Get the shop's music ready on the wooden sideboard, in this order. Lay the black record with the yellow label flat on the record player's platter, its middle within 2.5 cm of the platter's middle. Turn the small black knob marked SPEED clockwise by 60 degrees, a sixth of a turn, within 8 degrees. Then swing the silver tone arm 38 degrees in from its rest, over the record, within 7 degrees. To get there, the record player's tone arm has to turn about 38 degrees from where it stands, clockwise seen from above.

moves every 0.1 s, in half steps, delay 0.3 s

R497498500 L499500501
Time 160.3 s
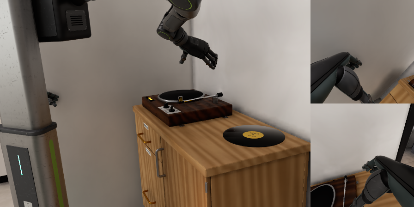C515 R543550592503574567599507487114t518487647i525624648m505625649r485625645l467623622e525482480 L350603671582553523522508403114t518513647i525376648m505376649r485375645l467377622e288552557

hold
Ri501500500r500488501l500497501
Ri502500500m502500500r500451492l502474508
Ri503500500r502431465l507437495
Rm502500500r503444438l509430461
Rr503476447l506458446
Rl501490460
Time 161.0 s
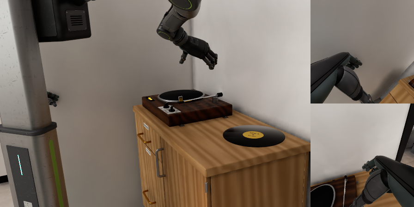C515 R543550592503574567599507487114t518487647i527624649m506625649r485587641l468603629e525482480 L350603671582553523522508403114t518513647i525376648m505376649r485375645l467377622e288552557

Rl500501486
Ri500499500r500500498l500501494
R517514491493496496500t500503501i500494501m500496500
R545536474482492487500t500507501i500491501m500493500
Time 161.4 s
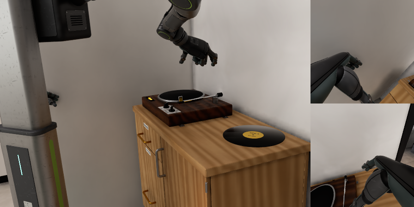C515 R543550592503574567599507487114t518487647i528624648m507625649r488547580l474545575e525481480 L350603671582553523522508403114t518513647i525376648m505376649r485375645l467377622e288552557

R572560456473486482500t500510501i500490500m500490500
R588572446467484476500t500510500i500490500m500490500
R592576442466482475500t500510500i500490500m500490500
R592576442466484475500t500510500i500490500m500490500
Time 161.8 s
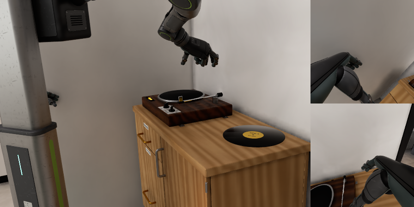C515 R547553590504578563599503490107t518493648i528615650m507619649r488547579l474546571e524482480 L350603671582553523522508403114t518513647i525376648m505376649r485375645l467377622e288552557

R592576442465484476500t500510500i500496500m500489500
R592578442463484475500t500504500i500496500m500495500
R592578442463484475500t500503500m500496500
R590578443465484473500t500503500i500498500
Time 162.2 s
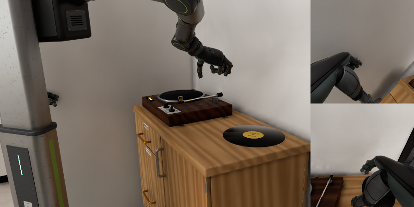C515 R562566580510587549599489501080t518506648i528602649m507605649r488547579l474546571e521487477 L350603671582553523522508403114t518513647i525376648m505376649r485375645l467377622e288552557

R590580443466484475500t500516499i500493500m500492499r500501497l501501497
R590580443466482475500t500501500i500499500m501500500r500501500l501500500
R590580443465482473500i500502500m500502500r500500501
R590580443465482473500l500500501
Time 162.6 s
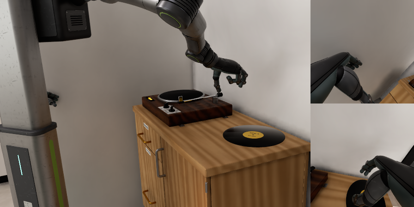C515 R579581569519593530596475515065t518515648i528598649m507598649r488548578l475546571e516498477 L350603671582553523522508403114t518513647i525376648m505376649r485375645l467377622e288552557

R571564455470488479500m500501500
R544540470
hold
L497500500
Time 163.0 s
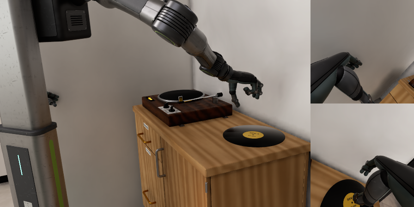C515 R594593559530594515590467530070t518512648i528600649m507600649r488548578l475546571e513510481 L350603671582553523522508403114t518513647i525376648m505376649r485375645l467377622e288552557

R497498500499500499500
hold
hold
R499500501 L500502500
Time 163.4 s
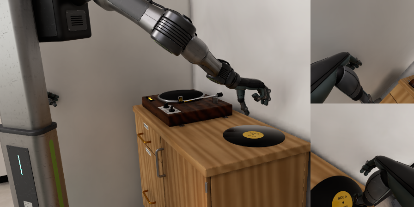C515 R597596557532594512588466532070t518512648i528600649m508600649r488548578l475546571e513513482 L350603671582553523522508403114t518513647i525376648m505376649r485375645l467377622e288552557

R499510501e499514501 L499512501e501512499
R499526501e499530501 L499528501e500528500
R499546501e497550503 L499548501e501544501
R499560501e494562503 L497562500e504554501
R500562500e494566503 L497564500e504556501
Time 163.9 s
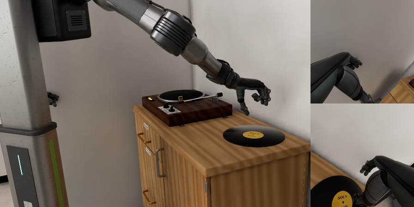C515 R597597558532594511588466532070t518512648i528600649m508600649r488548578l475546571e512514482 L350604671582553523522508403114t518513647i525376648m505376649r485375645l467377622e288554557

R500556500e497560500 L497558500e503556500
R499544501e503546497 L499546501e500554497
Re506530494 L499530501e499540496
hold
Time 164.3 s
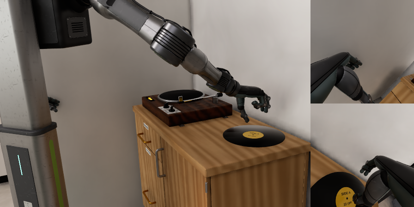C515 R597607557532594511588466532070t518512648i528600649m508600649r488548578l475546571e512524482 L350614671582553523522508403114t518513647i525376648m505376649r485375645l467377622e288562558

hold
hold
hold
R497514500
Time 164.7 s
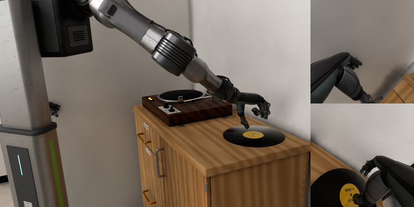C515 R597611558532594512588466532070t518512648i528600649m508600649r488548578l475546571e513528482 L350617671582553523522508403114t518513647i525376648m505376649r485375645l467377622e288567557

R497526500
R499538501
R499540501 L499500499
R499540501
R493538499
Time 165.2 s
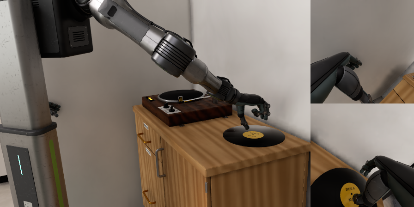C515 R597613557532594511588466532070t518512648i528600649m508600649r488548578l475546571e511531483 L350618671582553523522508403114t518513647i525376648m505376649r485375645l467377622e288567557

R469526489
R441518478501500499500
R418514469
R407512464t500488501
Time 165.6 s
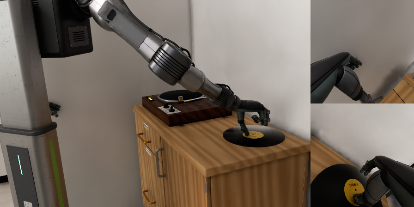C515 R596619558532594511588466532067t518515648i528600649m508600649r488548578l475546571e509536484 L350618671582553523522508403114t518513647i525376648m505376649r485375645l467377622e288567557

R402510462t499485501
R401510464t499482501
R401510464t499480500
R401510464t499478500
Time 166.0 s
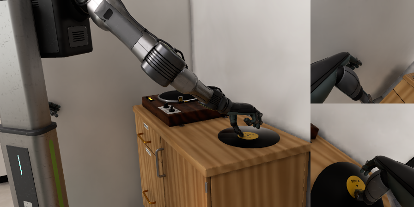C515 R584620553532594512588466532058t519523647i528600649m508600649r488548578l475546571e501534477 L350618671582553523522508403114t518513647i525376648m505376649r485375645l467377622e288567557

R402512462t499477500
R402512462t499477500
R404514461t499476499
R404514461t499476499
